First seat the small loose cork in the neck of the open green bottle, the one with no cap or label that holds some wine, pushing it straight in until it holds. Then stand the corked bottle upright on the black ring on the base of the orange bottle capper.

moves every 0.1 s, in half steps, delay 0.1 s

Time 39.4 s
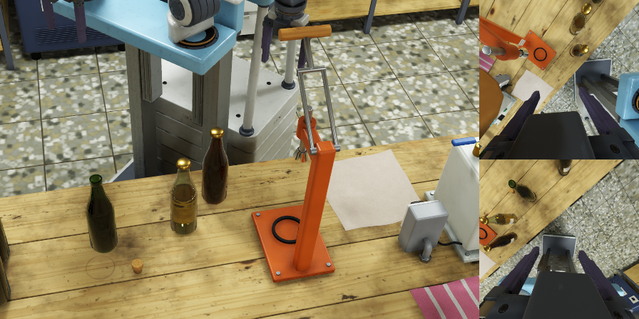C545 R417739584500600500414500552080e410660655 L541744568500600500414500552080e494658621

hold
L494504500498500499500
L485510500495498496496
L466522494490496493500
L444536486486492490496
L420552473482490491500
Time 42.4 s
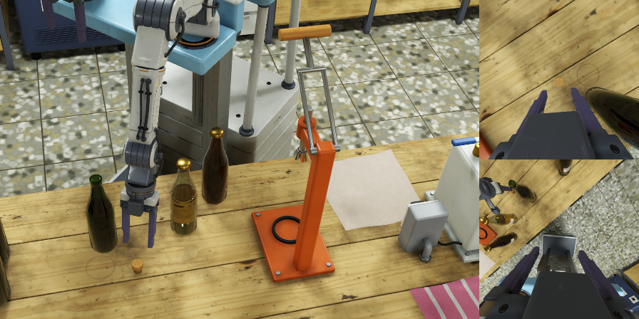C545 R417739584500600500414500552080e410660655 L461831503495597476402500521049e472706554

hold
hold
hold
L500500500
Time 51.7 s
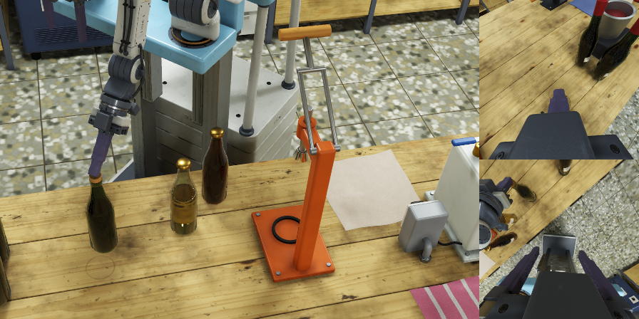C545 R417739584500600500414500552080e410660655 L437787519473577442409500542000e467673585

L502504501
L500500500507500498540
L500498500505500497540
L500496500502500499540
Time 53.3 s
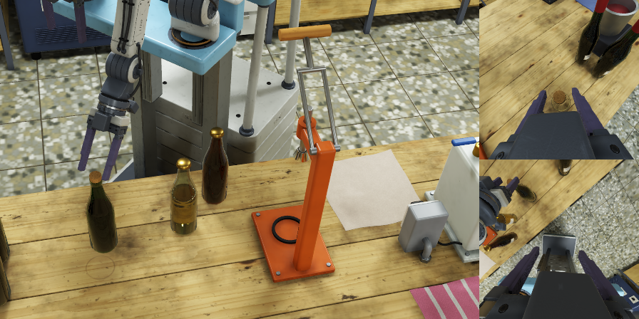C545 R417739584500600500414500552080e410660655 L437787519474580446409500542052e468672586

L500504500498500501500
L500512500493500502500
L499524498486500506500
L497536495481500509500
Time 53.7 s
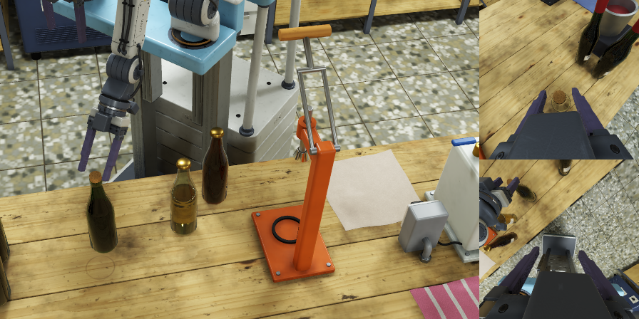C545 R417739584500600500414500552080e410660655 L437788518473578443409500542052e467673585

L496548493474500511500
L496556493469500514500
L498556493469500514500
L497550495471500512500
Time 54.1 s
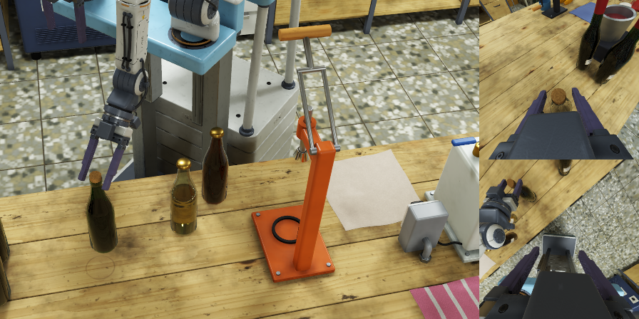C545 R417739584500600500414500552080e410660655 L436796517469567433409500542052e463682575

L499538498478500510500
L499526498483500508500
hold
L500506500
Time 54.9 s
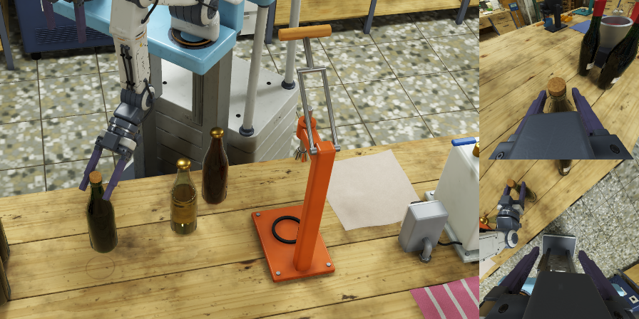C545 R417739584500600500414500552080e410660655 L436802517465557426409500542037e459692567

L500500500500500500490
L500500500500500500490
L500500500500500500490
hold
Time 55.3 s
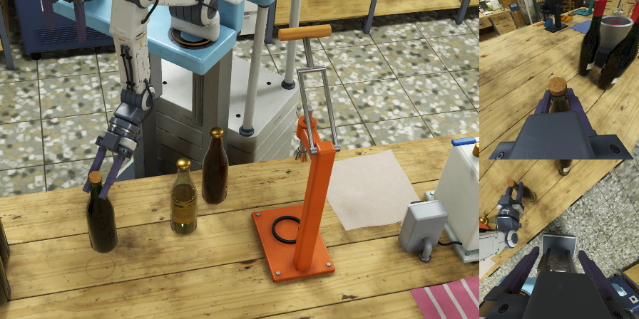C545 R417739584500600500414500552080e410660655 L436802517465557426409500542031e459692567

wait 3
L502494501
L509486498
L523472494
L540458491500498500500
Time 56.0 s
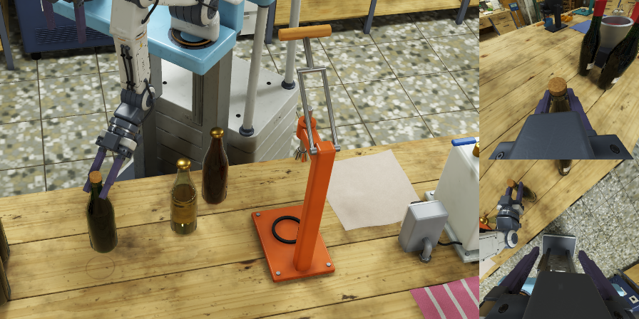C545 R417739584500600500414500552080e410660655 L436802517465557426409500542031e459692567

L563446485498496501500
L583442480
L606442473498494501500
L624448469498492499500
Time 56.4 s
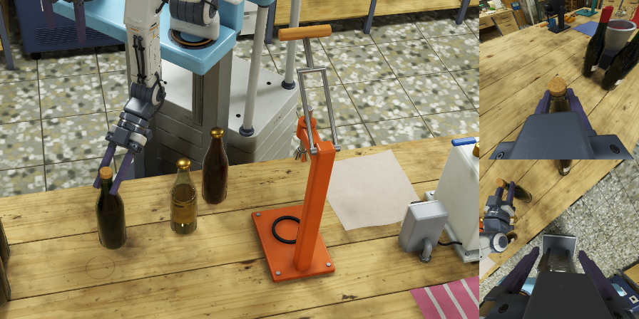C545 R417739584500600500414500552080e410660655 L446794514466558426409500541031e472683570

L637458467498490499500
L643468467498490499500
L648474470498490499500
L650480479498490499500
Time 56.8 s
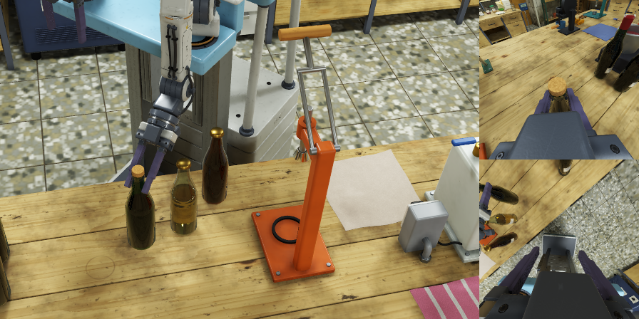C545 R417739584500600500414500552080e410660655 L464788510469558424407500537031e484680572

L650482494498490499500
L649486512498490499500
L643490531498492499500
L637494552500492500500
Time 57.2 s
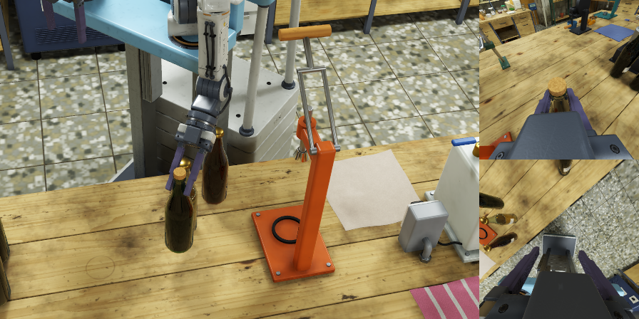C545 R417739584500600500414500552080e410660655 L490786508474557422405500532031e504678576

L629500571
L623506584
L617512592
L612520595498498499500
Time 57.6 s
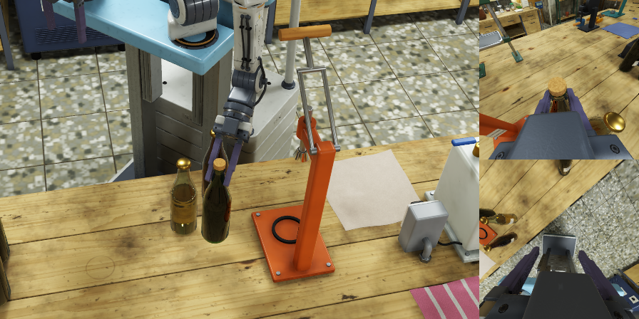C545 R417739584500600500414500552080e410660655 L511786518476557422404500530031e519678583

L603526588498496499500
L596530578
L584528562500496500500
L572524546500496500500
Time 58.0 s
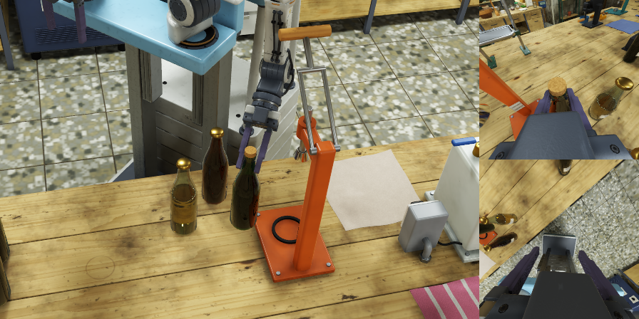C545 R417739584500600500414500552080e410660655 L525790530477557421404500528031e530681589

L556518529
L539512516500496500500
L523506507
hold
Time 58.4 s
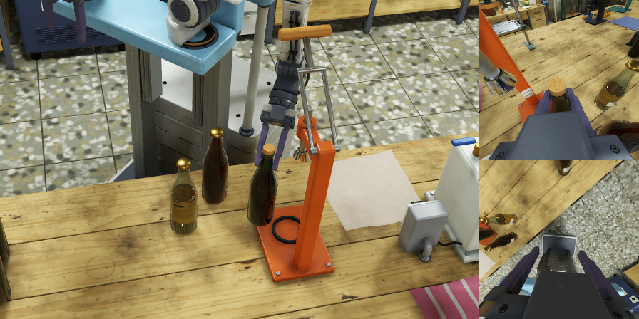C545 R417739584500600500414500552080e410660655 L536794536478557421404500526031e539685594

hold
hold
L501496502
hold
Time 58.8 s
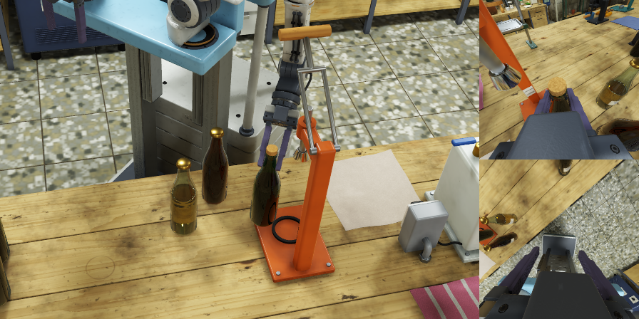C545 R417739584500600500414500552080e410660655 L537794536479558421403500526031e539685594

L502496501
L507496498
L514496494498498501500
L531498488498496501500
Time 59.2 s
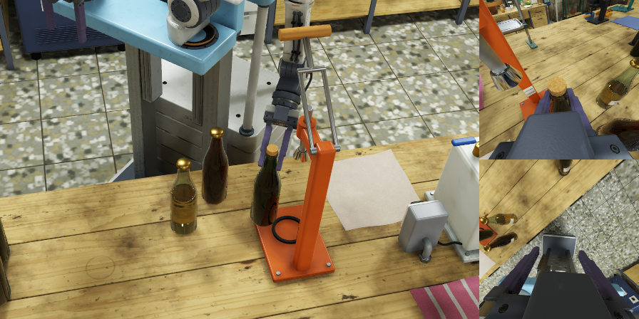C545 R417739584500600500414500552080e410660655 L537794536479558421403500526031e539685594

L545498482500492500500
L557498477500490500500
L564496473500490500500
L562496474498490499500
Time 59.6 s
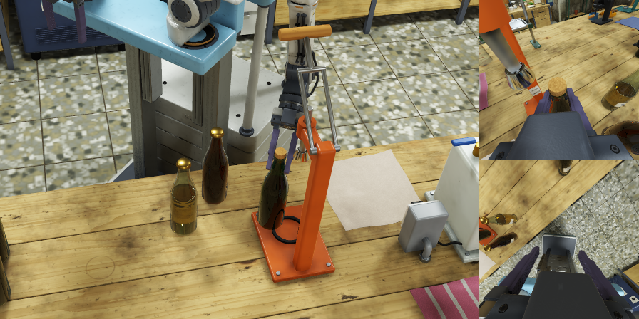C545 R417739584500600500414500552080e410660655 L544794533482557420403500522031e541687594

L557496477498490499500
L542496483
L531498488500494500500
L518500495
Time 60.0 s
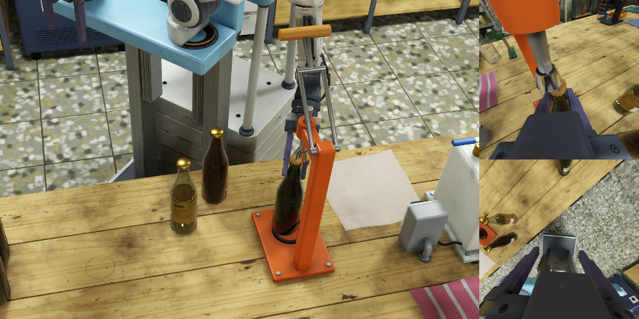C545 R417739584500600500414500552080e410660655 L552794530486557419402500518031e542689593

L509502498
L502506501
L500510500
L500512500
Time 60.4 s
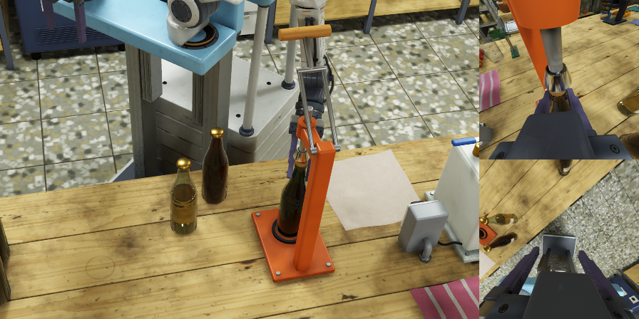C545 R417739584500600500414500552080e410660655 L554795529487557419401500517031e543689593

L499512502
L499508502
L499506502
hold
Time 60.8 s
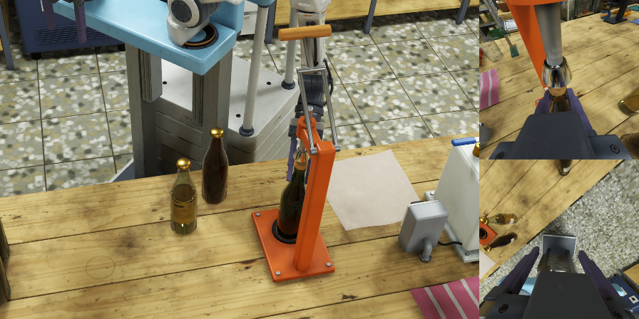C545 R417739584500600500414500552080e410660655 L554797529486557419401500517031e544691592

hold
hold
L500496500
hold
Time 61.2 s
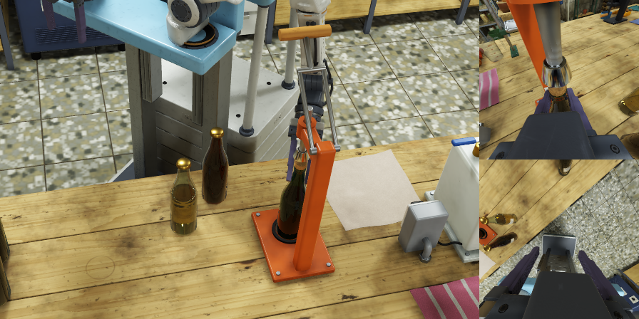C545 R417739584500600500414500552080e410660655 L554797529486557419401500517031e544691592

hold
hold
L500500500500500500523
hold
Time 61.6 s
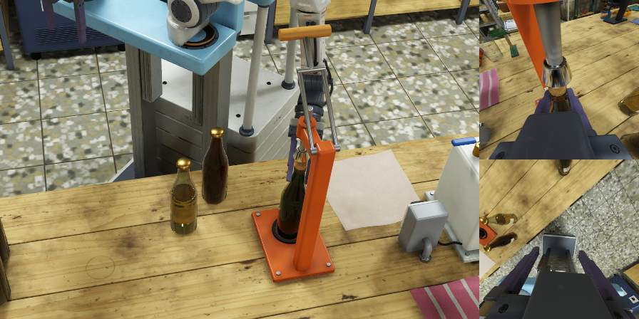C545 R417739584500600500414500552080e410660655 L554797529486557419401500517031e544691592

L499502502
hold
L499500502500500500508
L502498509
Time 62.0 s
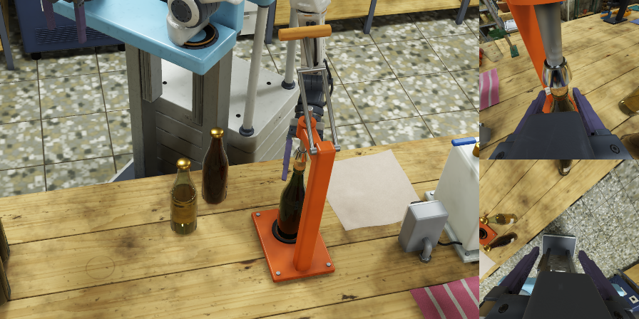C545 R417739584500600500414500552080e410660655 L554797529487557419401500517054e544691592

L503492518
L507478540
L509460561
L512446579
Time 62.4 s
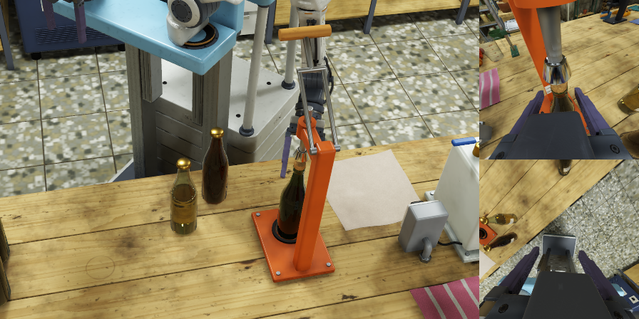C545 R417739584500600500414500552080e410660655 L555796531487557419401500516062e544690594

L515438590
L514438587
L512444581
L509456563
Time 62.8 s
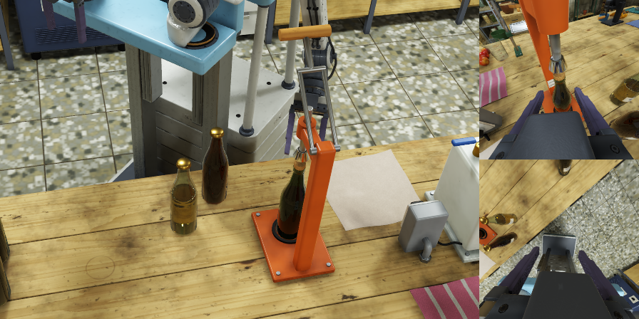C545 R417739584500600500414500552080e410660655 L557786546487557419401500516062e541681608

L506468545
L504480528
hold
hold
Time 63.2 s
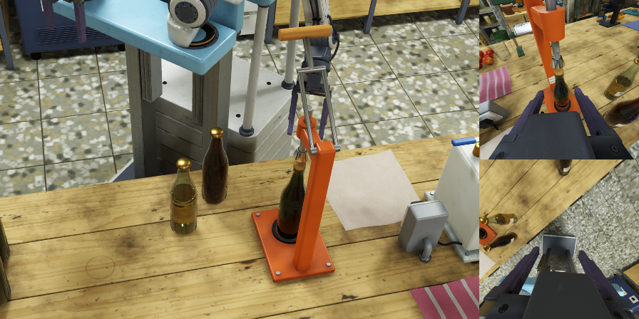C545 R417739584500600500414500552080e410660655 L558782553487557419401500516062e539678612

hold
hold
hold
hold
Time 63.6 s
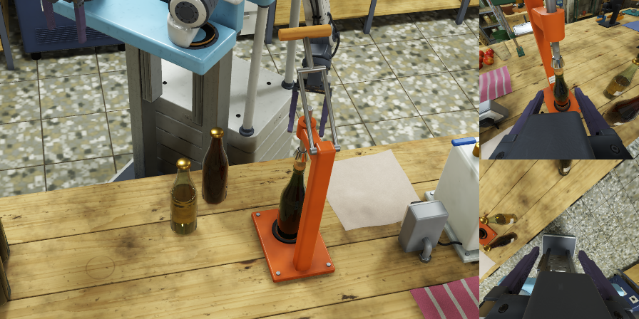C545 R417739584500600500414500552080e410660655 L558781553487557419401500517062e539677613

hold
hold
hold
hold
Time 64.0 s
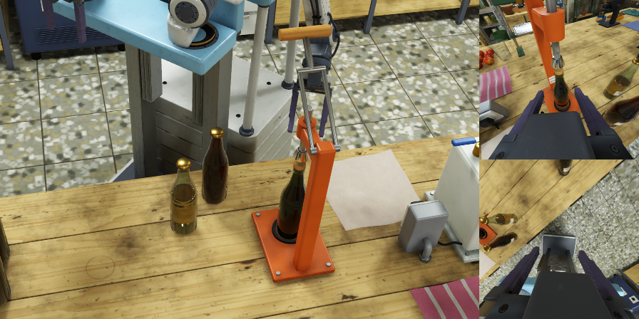C545 R417739584500600500414500552080e410660655 L558781553487557419401500517062e539677613

done
